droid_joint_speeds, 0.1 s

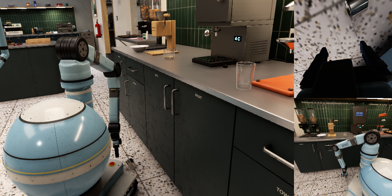R joints -7 110 -4 92 -13 -26 76, 501 10 139, 5 3 -100, -82 -56 -6, 94. Camera -812 -873 1133, 86 39 -33, 40 -92 -4

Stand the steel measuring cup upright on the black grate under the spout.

[0.14, 0.18, -0.22, -0.17, -0.49, 0.02, -0.19, 0.00]
